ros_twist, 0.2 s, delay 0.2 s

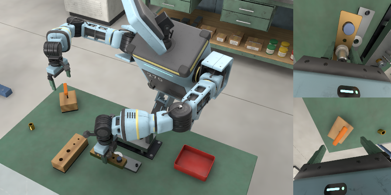R 421 -440 185, -1 -1 -100, 99 14 -1, 110. L 605 30 104, -1 0 -100, -99 -13 1, 44. Base. Camera 1154 623 1212, -60 -42 -69, -57 82 0

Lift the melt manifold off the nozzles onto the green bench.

right_twist: {linear: {x: 0.000, y: 0.000, z: 0.000}, angular: {x: 0.00, y: 0.00, z: 0.00}}
right_gripper: {position: 0.110}
left_twist: {linear: {x: 0.023, y: 0.001, z: -0.165}, angular: {x: 0.00, y: 0.00, z: 0.00}}
left_gripper: {position: 0.034}
cmd_vel: {linear: {x: 0.000, y: 0.000}, angular: {z: 0.00}}
